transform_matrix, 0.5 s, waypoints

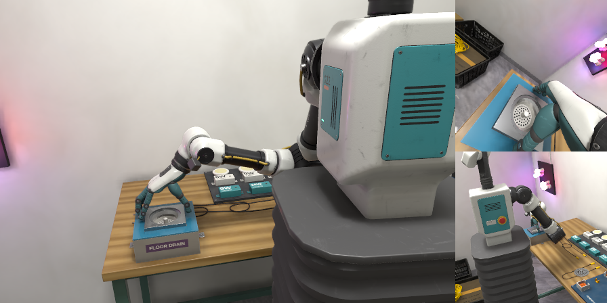R 412 -314 913, 1 2 -100, 99 14 2, 96, tips 15 -20 119, 20 112 122, 4 114 121, -12 114 118, -27 108 100. Base. Camera 260 518 1384, -4 -94 -34, -100 5 -4
matrix: -0.136 0.991 0.014 0.412 0.991 0.135 0.023 -0.314 0.020 0.017 -1.000 0.913; gripper: 0.096; thumb: 0.015 -0.020 0.119; index: 0.020 0.112 0.122; middle: 0.004 0.114 0.121; ring: -0.012 0.114 0.118; little: -0.027 0.108 0.100
base: 0.000 0.000 0.000

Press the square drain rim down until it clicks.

matrix: -0.135 0.991 0.014 0.412 0.991 0.135 0.023 -0.314 0.021 0.017 -1.000 0.925; thumb: 0.015 -0.019 0.120; index: 0.021 0.115 0.119; ring: -0.012 0.115 0.117; little: -0.028 0.110 0.098
